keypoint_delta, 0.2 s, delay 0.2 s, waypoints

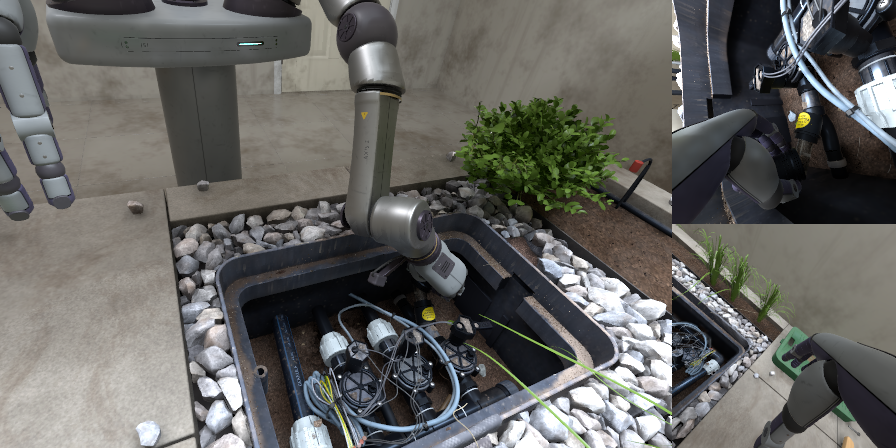R -208 151 245, 0 100 0, 50 0 -86, 106, tips 16 -12 136, 28 115 137, 6 116 138, -18 116 134. L 247 529 500, 7 75 66, -87 -27 41, 38, tips 17 -23 137, 25 -78 138, 5 -77 138, -11 -28 70. Camera 967, 7 63 77, 99 -11 0

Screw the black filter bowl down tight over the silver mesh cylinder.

R500500500 L492500493537493505507486510t502469491i499517495m500514495r500501500
